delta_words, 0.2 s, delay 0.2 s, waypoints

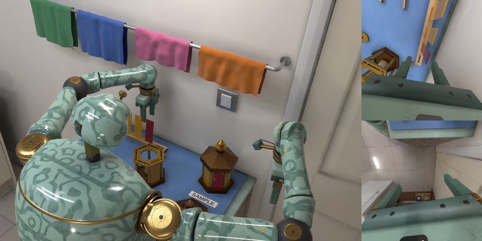R 333 845 799, 1 100 0, 33 0 94, 110. L -109 943 1293, 0 100 -1, 51 1 86, 52. Base. Camera 1119, 2 60 80, 100 -4 0

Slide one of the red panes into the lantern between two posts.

R left 1 L right 1 down 11 away 3 tipaway 1 B500500501
